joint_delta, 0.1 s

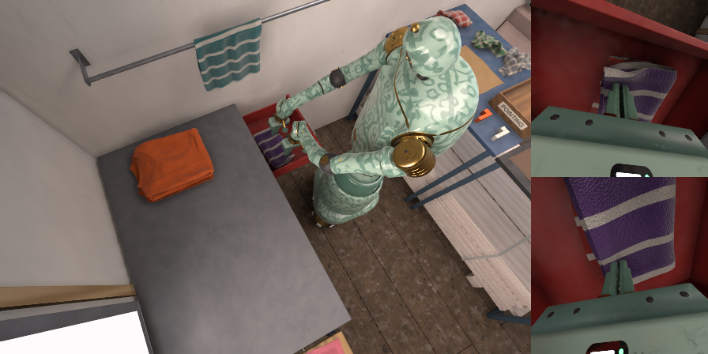R joints 37 13 -48 58 52 -69 -74, 521 -132 685, 22 15 -96, 80 53 27, 4. L joints 48 -5 -87 52 55 -85 39, 437 -13 688, 21 15 -97, 81 53 26, 4. Torso joints 361. Base. Camera 483 661 1996, 4 -37 -93, -99 -12 1

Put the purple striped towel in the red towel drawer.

R503493500484486554476503 L504494491481477506504503 B500500500
